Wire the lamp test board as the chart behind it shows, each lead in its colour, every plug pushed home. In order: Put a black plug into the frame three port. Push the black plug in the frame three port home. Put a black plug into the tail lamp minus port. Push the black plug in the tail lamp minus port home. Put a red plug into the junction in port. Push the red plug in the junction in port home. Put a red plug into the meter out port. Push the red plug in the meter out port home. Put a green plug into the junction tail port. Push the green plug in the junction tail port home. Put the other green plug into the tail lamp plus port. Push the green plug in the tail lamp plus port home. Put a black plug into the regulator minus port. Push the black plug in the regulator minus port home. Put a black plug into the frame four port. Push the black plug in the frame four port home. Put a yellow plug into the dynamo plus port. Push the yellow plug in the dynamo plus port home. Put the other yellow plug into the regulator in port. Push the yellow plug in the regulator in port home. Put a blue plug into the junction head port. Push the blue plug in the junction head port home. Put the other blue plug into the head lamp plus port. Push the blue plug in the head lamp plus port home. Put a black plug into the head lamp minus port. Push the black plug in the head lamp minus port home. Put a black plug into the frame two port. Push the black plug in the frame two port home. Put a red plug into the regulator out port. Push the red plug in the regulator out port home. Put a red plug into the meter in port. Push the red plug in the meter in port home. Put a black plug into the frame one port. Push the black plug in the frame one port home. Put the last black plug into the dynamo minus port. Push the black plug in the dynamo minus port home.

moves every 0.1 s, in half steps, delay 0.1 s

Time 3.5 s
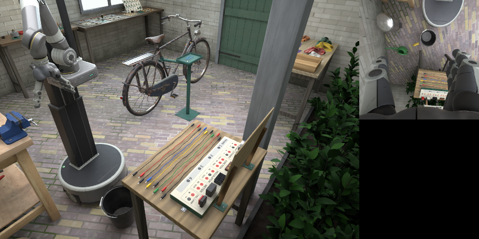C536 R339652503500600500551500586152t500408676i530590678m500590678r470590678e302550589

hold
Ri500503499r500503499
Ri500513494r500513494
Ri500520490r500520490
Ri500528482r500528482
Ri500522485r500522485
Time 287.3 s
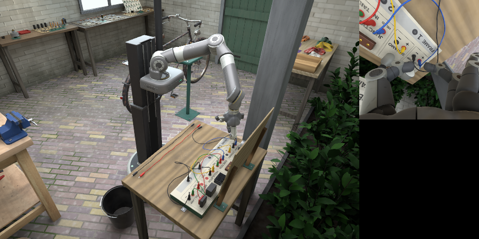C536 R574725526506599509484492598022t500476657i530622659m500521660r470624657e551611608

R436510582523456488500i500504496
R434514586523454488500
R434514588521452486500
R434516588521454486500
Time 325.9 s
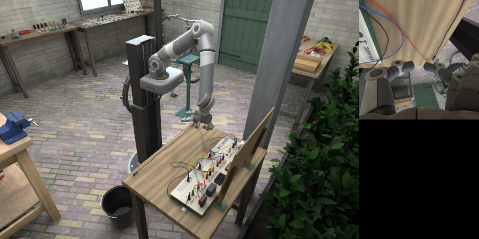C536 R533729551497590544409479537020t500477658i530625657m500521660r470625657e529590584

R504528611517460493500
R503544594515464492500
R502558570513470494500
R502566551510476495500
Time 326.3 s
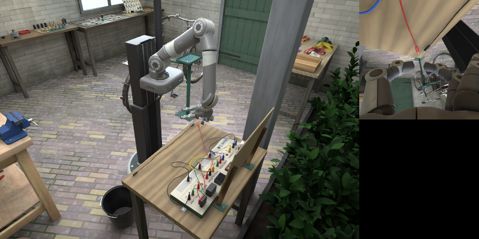C536 R534735572489585551402482509020t500477658i530625657m500521660r470625657e532591586

R500566538508480496500
R501558530506484496500
R501536517503490497500
R500516506501496498500
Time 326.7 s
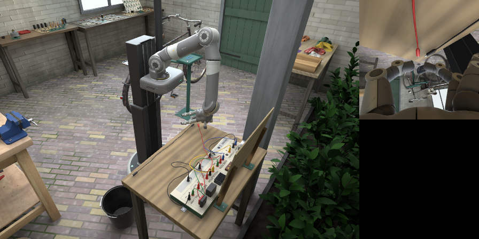C536 R534750582483582554402485491020t500477658i530625657m500521660r470625657e539603583

hold
hold
hold
R496518505
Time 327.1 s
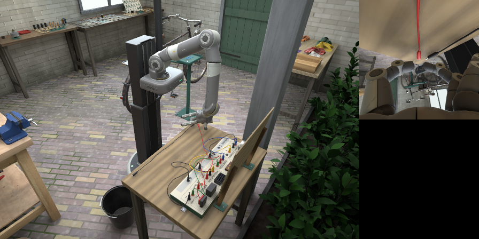C536 R534751583483582554402486490020t500477658i530625657m500521660r470625657e540603583

R493534508
R496538507502500501500e509530480
R499532502
R498520499
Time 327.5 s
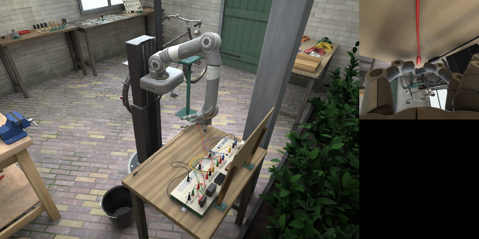C536 R533757584482582555402486490020t500477658i530625657m500521660r470625657e541607581

hold
R498504499498500499500t500505501m500495500
hold
Rm500495500
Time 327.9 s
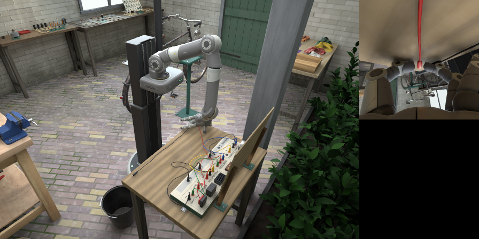C536 R533759584483582554401487490016t500480657i530625657m500519660r470625657e542609580

Rt500503501m500495500
Rt500502501m500495500
Rt500502501m500495500
Rt500503501m500499500
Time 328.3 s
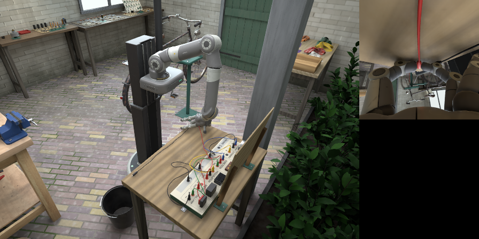C536 R533759584483582554401487490006t500483657i530625657m500513660r470625657e542609580

Rt500501499i500499501m500495497r500499501
R498496499i500497503r500497503
R498486499t500502499i500496504m500494497r500496504
R501474492i500495504r500496504
R502466480t500504498i500495504m500494498r500495504
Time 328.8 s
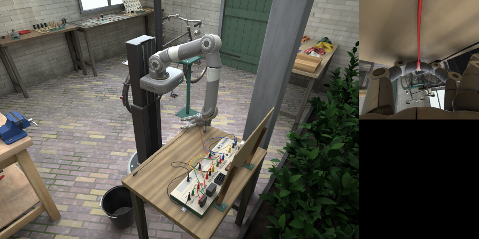C536 R533757584483582554401486490005t500483658i530622660m500511660r470622660e541607580

R503464472t500505497i500494505m500494497r500493506
R504464470i500495504m500493497r500492506
R502472475i500495503r500492506
R501484485i500496503r500492505
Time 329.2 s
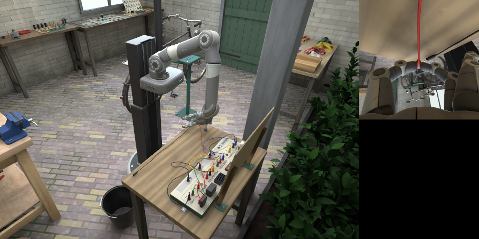C536 R534749578483582554401486490005t500483658i530613667m500511660r470614666e538602581

Ri500497502r500494504
Ri500495503r500495503
Ri500497502r500494503
Ri500497502
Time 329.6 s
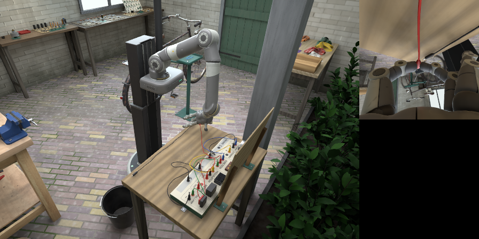C536 R534748577483582554401486490005t500483658i530608670m500511660r470607671e537602580

Ri500497502r500495502
R500482494496500501500i500499501r500495503
R499448483485500499500r500494503
R499420464473498500500t500506497i500501499m500492496
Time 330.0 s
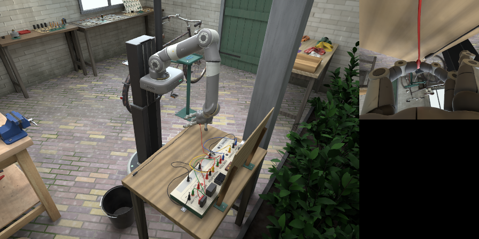C536 R534745575483584552402486490005t500483658i530605672m500511660r470599674e535596584

R498408441462498500500i500502498r500498501
R499424413456500500500i500502499m500491495r500498500
R498456390456500500500t500507496i500498501m500489494
R496480377458498501500t500508495i500495502m500488493r500499500
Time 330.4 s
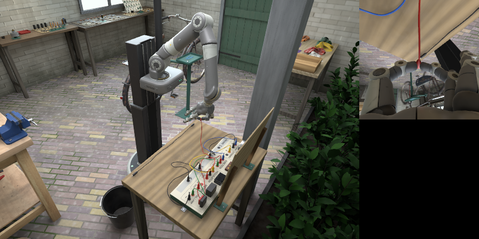C536 R534729563483594530401485494005t500484658i530607671m500512661r470596676e528583596

R497492373458498501500t500509495i500498501m500486492
R495496372458500501500t500510494i500497501m500485491
R495496372458500501500i500495502
R496496370458498501500t500511494i500495502m500484491
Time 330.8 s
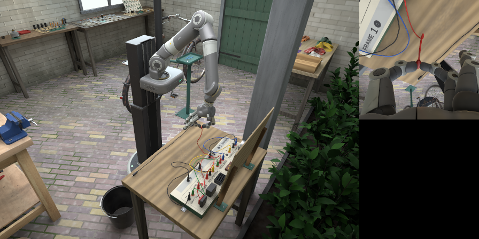C536 R532726532483599496401483499004t500484658i530602673m500512660r470595676e531585599

R498496371456498500500i500495502
R495498372456500498500i500496502
R495498372456500498500
R494498370456498500500
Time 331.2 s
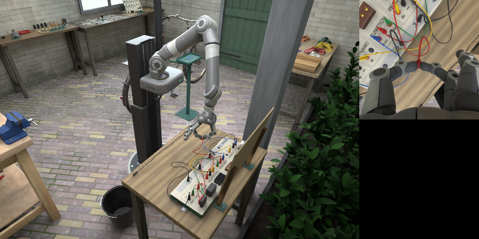C536 R532725507484594470401484503004t500484658i530597675m500512661r470595676e536591597

R496498370456498500500
R498498371456500498500
R495500372456500498500
R494506376456498500500
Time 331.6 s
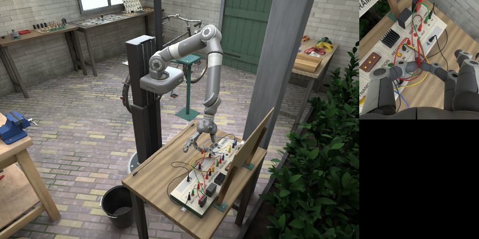C536 R531724478484580443401486508004t500484658i530595676m500512661r470595676e543603592

R496514381454498500500
R497534405460498500500
R497556438475498500500
R496568467485500499500
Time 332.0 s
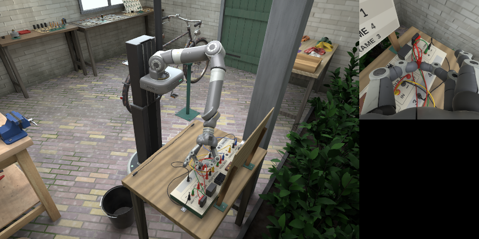C536 R531727453485560421401489511004t500484658i530595676m500512661r470595676e551625584

R497570489490500499500e516588501
R500556500
R501532503t500509495m500485491r500499500
R498512499t500506496i500499500m500489494r500499501
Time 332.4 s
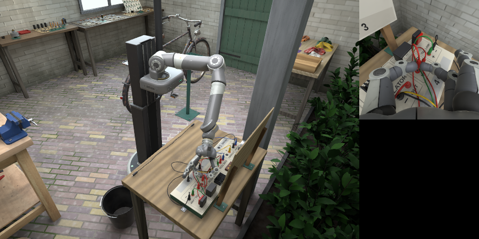C536 R530741448485553417401490512004t500484658i530595676m500512661r470595676e554644583

R498504499t500505497m500491495
hold
hold
hold
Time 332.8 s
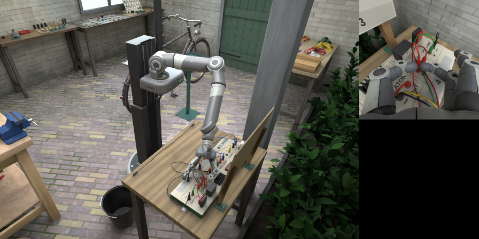C536 R530742448485553417401490512004t500484658i530594676m500512661r470594677e554644583

R497504501497500501500t500507496i500501500m500488494r500500499
R497508501m500488493
R497510501
R498508499r500501500
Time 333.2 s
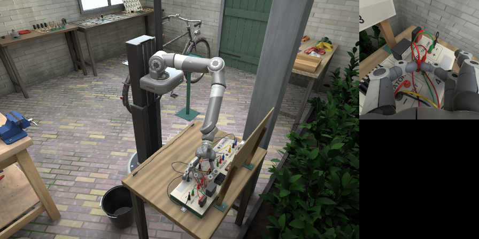C536 R530743448484552416401489512004t500484658i530595676m500512661r470594676e554646583

R500508500
R500508500
R500506500
hold
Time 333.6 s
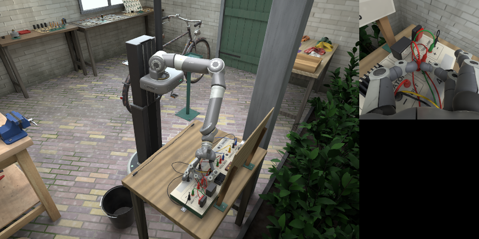C536 R530744448485552416401490512004t500484658i530595676m500512661r470595676e554648583

hold
hold
hold
R497502501499500502500
R497500503501500504500
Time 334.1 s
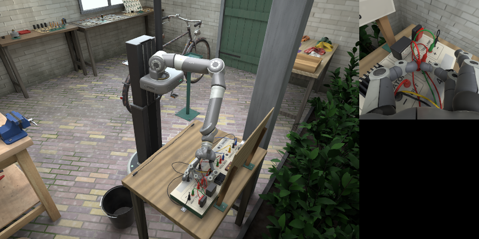C536 R530745448484552416401489512004t500484658i530595676m500512661r470595676e554648584

R496500505500500506500t500508495m500486492
R495500503t500508496m500488493r500499500
R497502501501500503500m500486492
R497504501t500510495m500484490
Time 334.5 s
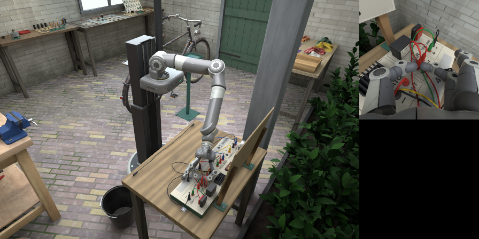C536 R529745449483552416402486512004t500484658i530595676m500512662r470594676e555650585

R497506501t500511494m500482489
R500508500t500512493m500480487
R498508499t500514492m500478485
R497508501t500515491m500476483
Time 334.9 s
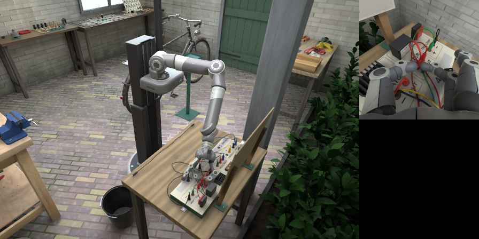C536 R529745449483552417402486512004t500484658i530595676m500512662r470594676e555651585

hold
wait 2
Rt500513492i500503499m500478485r500503499
R500504500t500506495i500514492m500489491r500513493
R500502500t500497499i500517491m500503497r500525485
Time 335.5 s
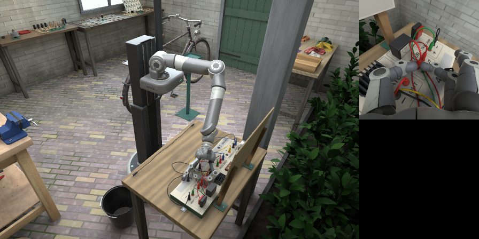C536 R529746449483552417402486512004t500484658i530597676m500512662r470596676e555651585

R500500500502500501500t500494500i500526483m500508498r500521487
R500498500513500498500t500493500i500517488m500509499r500515490
R501498498529500495500i500510492m500507501r500510492
R500494494536498493500t500496500i500505496m500502500
